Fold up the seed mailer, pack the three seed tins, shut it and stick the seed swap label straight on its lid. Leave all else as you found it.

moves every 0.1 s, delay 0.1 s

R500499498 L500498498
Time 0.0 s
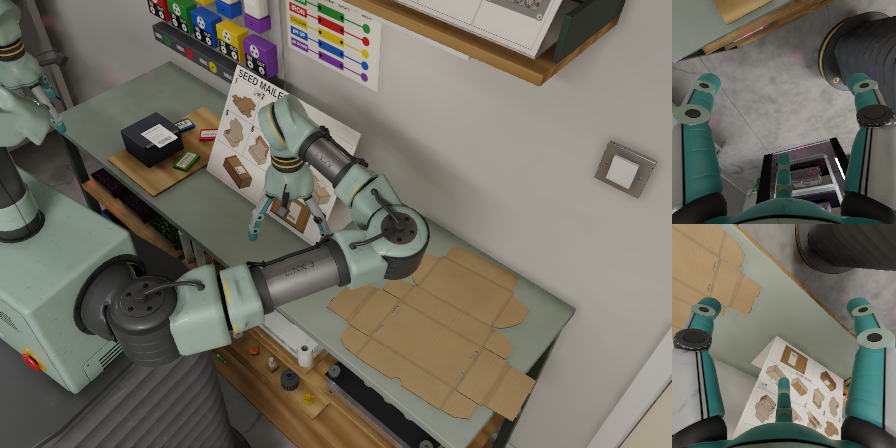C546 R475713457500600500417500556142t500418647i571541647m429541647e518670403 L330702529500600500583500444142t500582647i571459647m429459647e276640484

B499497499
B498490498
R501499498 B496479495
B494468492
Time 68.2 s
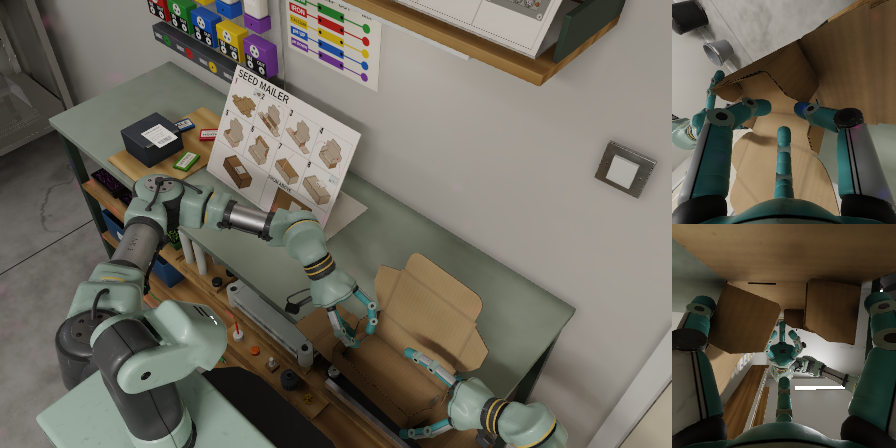C546 R538761395434543561425455451142t500414645i580546641m431540647e575721290 L507761423542581459442559556032t500522645i522487646m479488646e414699457

Rt500502501i493496505 L502504496516500517500t500507502
Rt500504501i499500500 L502505496516500517500t500507502
Rt500508503i491495504m509494503 L502504497517500517500t500499500
Rt500517505i479487507m522487505 L502505497517500517500t500497499
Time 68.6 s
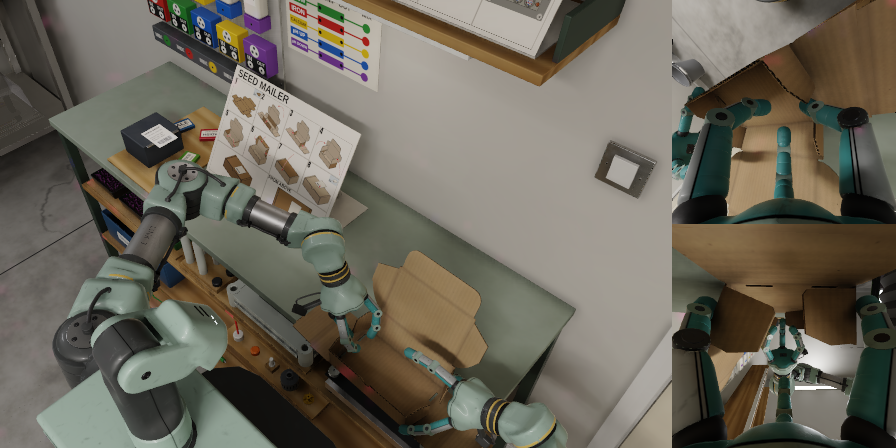C546 R538761395434544561425455451142t500417646i576545643m431540647e575721290 L508763423528592473434539564036t500529647i522487646m479488646e423693457

Rt500524505i467479508m533480504 L501506497517500517500
Rt500521504m527484502 L501507498517500517500t500498499e551477484
Rt500521502i469478507m521488497 L498509500515500516500t500498500
Rt500523500i466473503m518490492 L496510502513500513500
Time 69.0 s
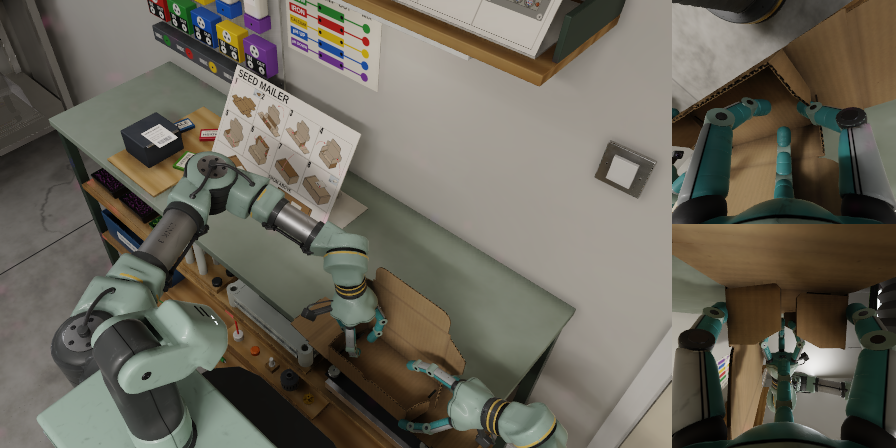C546 R537761395433544560426455450111t500429650i565543647m463521652e575721290 L508766423510599490429514569034t500525646i522487646m479488646e438686454

Rt500523497i473474501m506497494 L495508502509499509500t500499500i497502499m503502499
Rt500517498i480476501m493504498 Lt500496498i492505497m507504497
Rt500513499i486478502m484509502 Lt500497499
Rt500510500i488481503m484509502 Lt500497499i493504498m506504498
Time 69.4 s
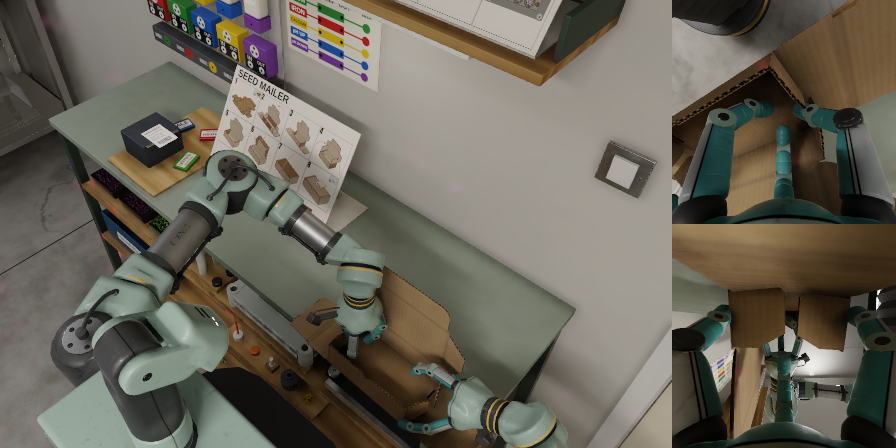C546 R537761395433543560426455450105t500433647i564545645m469518646e575721291 L507768424500600501428499569023t500519644i517490645m484490644e447682450

Rt500508500i489483503m488507500 Lt500492497i488507494m512507494
Rt500507501i489485503m491505500 L499500499t500486493i481511488m519512488
Rt500507501i489487504m493504500 L499500499t500486493i482510489m518511489
Rt500506501i489489504m495503500 Lt500490496i487507493m513507493
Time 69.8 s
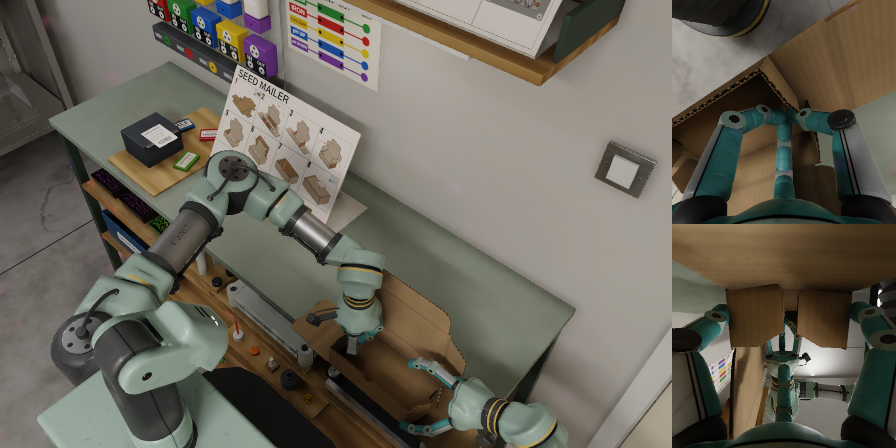C546 R538761395433543561426455450119t500431646i568542644m454526647e575721291 L507768424500600501428499569000t500510640i506498639m494498639e448682450

Ri490490504m496502500
Ri490491503 Lt500490496i486506492m514506492
Rt500506500 Lt500489495i485507491m515507491
Rm498501499 Lt500493497i490504495m510504495
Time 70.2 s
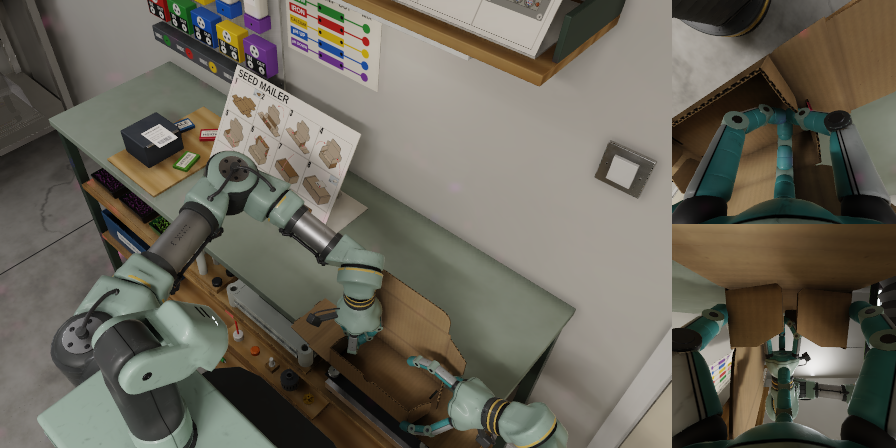C546 R538761395433543561426455450123t500431646i569542644m450529647e575721291 L507768424500600501428499569000t500509642i506499641m495498640e448682450

Lt500499500i498500500m502500500
Rt500505501 Lt500504502i505496503m495496503
Ri490492503 Lt500504502m495497503
R499499500500500500500 Lt500501501i502499501m498499501
Lt500492496i490505494m510506494
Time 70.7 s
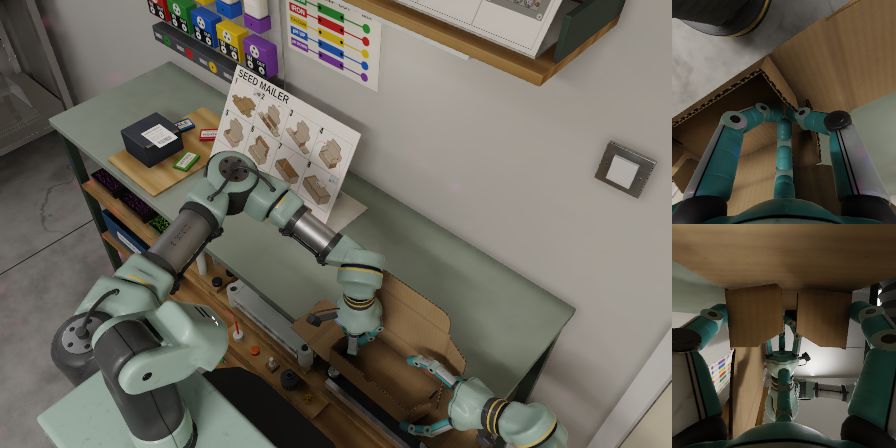C546 R538761395433543560426455450124t500430646i568542643m448530646e575721291 L507768424500600500428499569006t500512644i510495644m491495644e448682450

L498498500t500485491i481511486m520511486
Lt500485491i481510486m519510486
Lt500493496i490505494m510505494
Lt500504504i506496505m495497505
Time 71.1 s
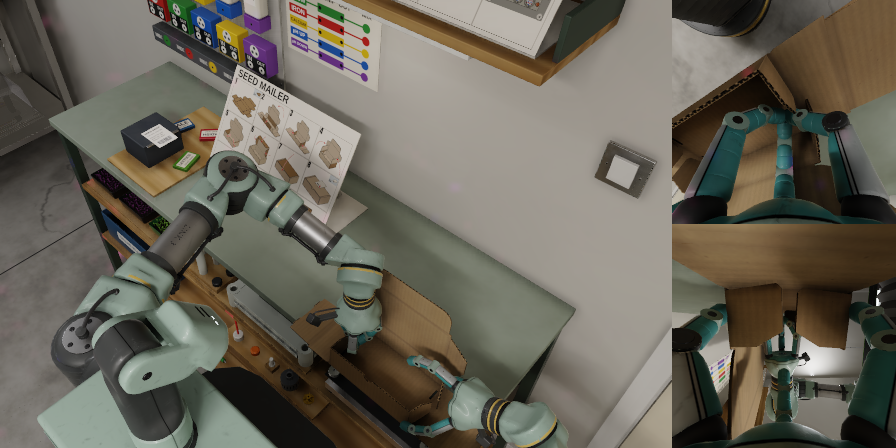C546 R538761395433543560426455450124t500430646i568542643m448530646e575721291 L507768424500600500428499569000t500508643i506498641m495498642e447682450

Li505497505
L499500500t500502503i503498504m497498504
L499503500t500498501i500500502m501500502
L498506500t500496500i497501500m503501500
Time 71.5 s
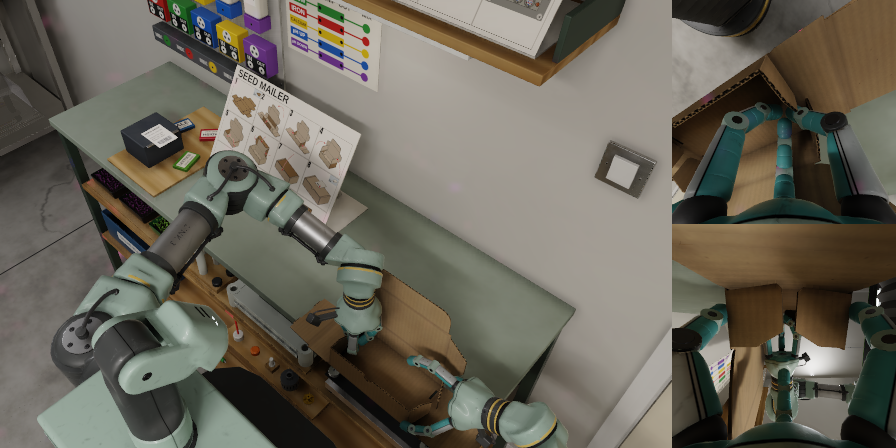C546 R538761395433543560426455450124t500430646i568542643m448530646e575721291 L507768424500600500428499569005t500510647i510495647m491495647e448682450

L498507499t500495500i496502500m505502500
L498506499t500496500i496502500
Lt500497500i496502500m503502499
Lt500496498i495503497m506504496
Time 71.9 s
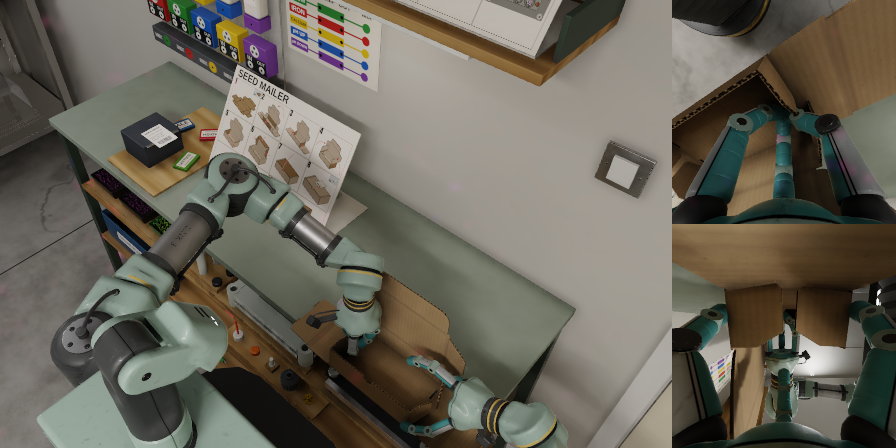C546 R538761395433543560426455450124t500430646i569542643m448530646e575721291 L507770424500600501428499569000t500507647i508496648m493496648e448683450

Lt500495498i493503496m507505496
Li494504496
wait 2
L499501499
L500503495i495503497
Rt500503501i493494503 L502505492499500499500t500496498
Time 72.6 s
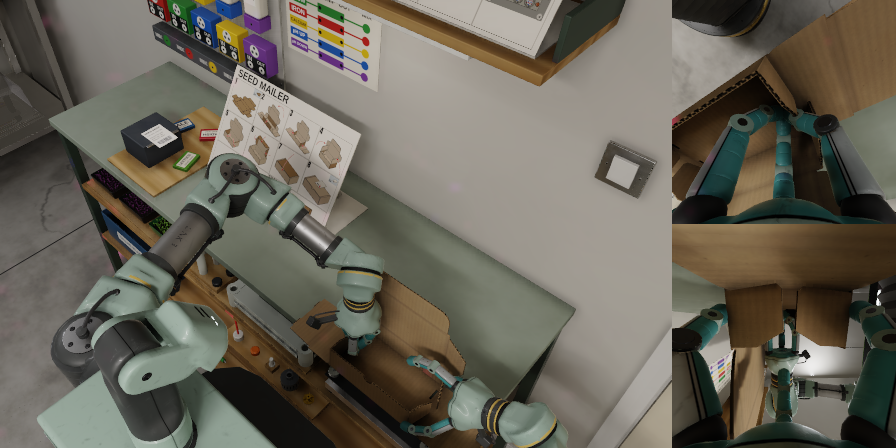C546 R538761395433543560426455450124t500430646i569542643m448530646e575721291 L507771424500600501428499569000t500506647i507496647m494496648e448684450

Rt500501500i497498501 L501508492
Rt500499500i500501500m499500500 L500510494m506504497
Rt500498500i501501500m498501500 Lt500493496i491505495m509505495
R498497500t500497500i502501500m496502500 Lt500486492i483509489m517509488
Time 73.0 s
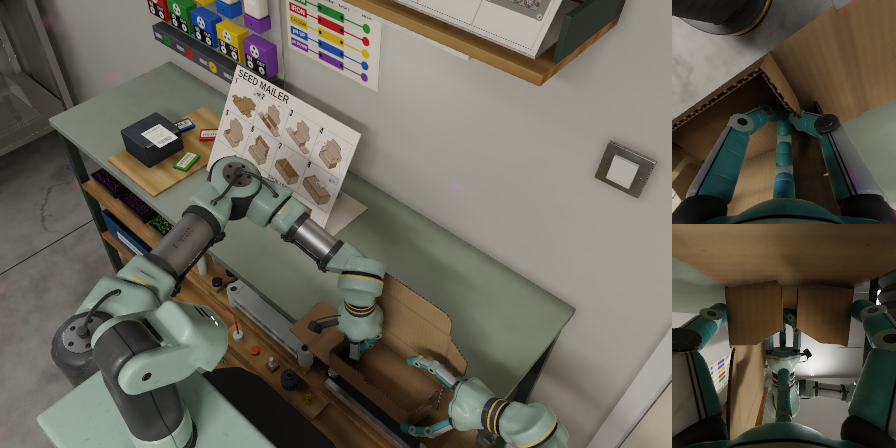C546 R538761395433543560426455450128t500428646i571543642m448530647e575721291 L508772422501600500428500569000t500507647i507497647m494497647e449685450

R495496501500501500500t500497500i502501500m496503500 L498508498t500481488i477513483m524513482
R491493503t500493501i506502500m483510500
R487491504500501500500t500489499m484510500
R486490504500501500500t500501501i507502497m501500500 L498507498m523513483
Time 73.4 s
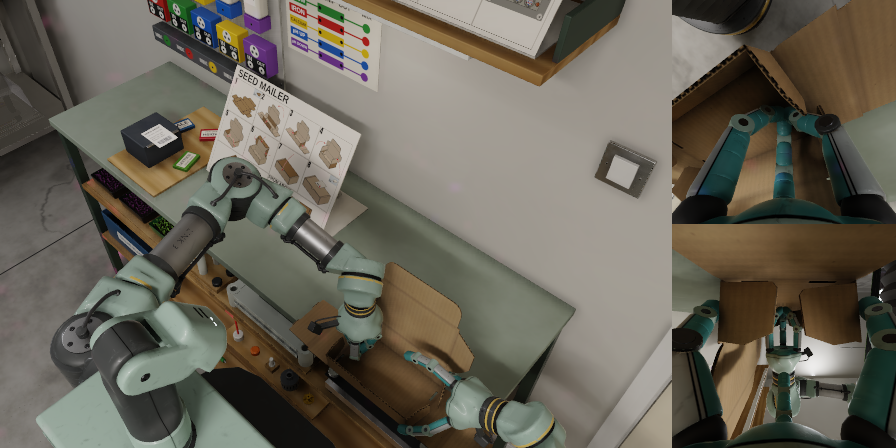C546 R536760396434543561425455451142t500420646i578546642m436537647e575721291 L508772422501600500428500569000t500506646i506497646m495497646e449685450

R490493503m510494500
R494496502t500506502
Rt500504501i496498502m501499499
R498499500500500500500t500510503i486493507m505497502
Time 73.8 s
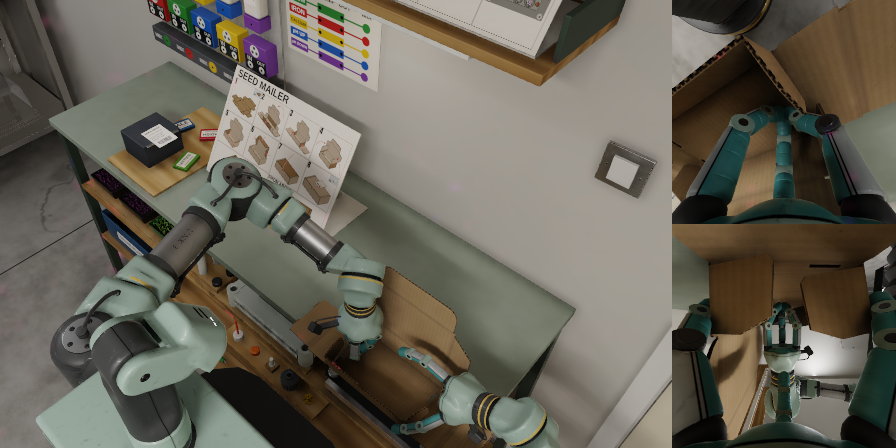C546 R534758396434543562425455452142t500420646i583547639m442533647e575720291 L508772422501600500428500569000t500506646i506497646m495497646e449685450

Rt500518504i478488510m515492503
R498499500t500522504i473485510m522488502
Rt500518503i480488507m518490501
Rt500521500i480487506m515491497
